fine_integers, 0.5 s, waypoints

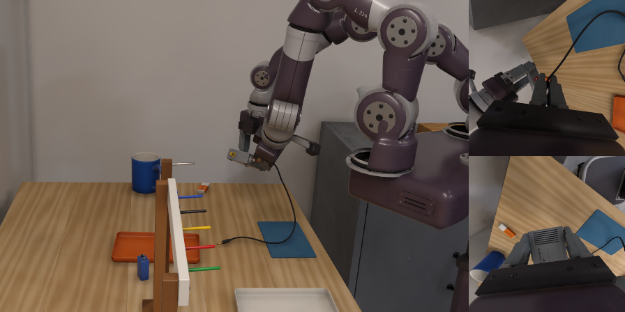R 498 88 133, 5 0 -100, -99 -10 -5, 66. L 380 165 173, 54 -43 -72, -15 80 -59, 10. Camera -565 1201 652, 68 -66 -32, -68 -73 6
49789,8760,13275,-23054,20816,-589,6582,38036,16466,17270,-4273,24927,-7609,959

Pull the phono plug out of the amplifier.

51045,13765,11069,-26706,15848,-3386,5609,37217,27311,29772,-5380,24047,-6608,47
